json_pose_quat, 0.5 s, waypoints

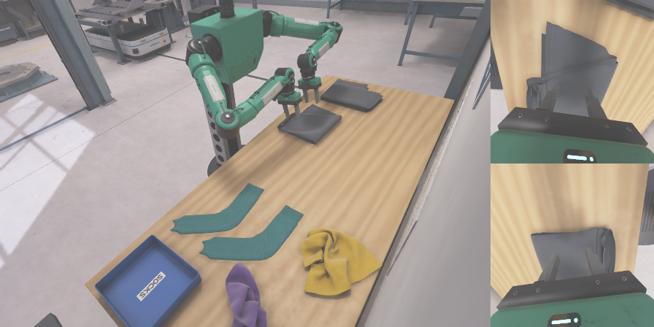R 472 -60 905, 22 3 -98, -98 0 -22, 52. L 479 120 905, 23 -3 -97, 97 -1 23, 52. Base. Camera 1081 -1056 1646, -53 53 -67, 77 63 -10
{"right": {"position": [0.472, -0.060, 0.905], "rotation": [0.087, -0.702, 0.703, -0.068], "gripper": 0.052}, "left": {"position": [0.479, 0.120, 0.905], "rotation": [0.092, 0.707, 0.697, 0.074], "gripper": 0.052}, "base": [0.000, 0.000, 0.000]}

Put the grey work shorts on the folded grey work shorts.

{"right": {"position": [0.596, -0.057, 0.869], "rotation": [-0.024, -0.704, 0.709, 0.027], "gripper": 0.056}, "left": {"position": [0.608, 0.144, 0.870], "rotation": [-0.025, 0.710, 0.703, -0.024], "gripper": 0.056}}
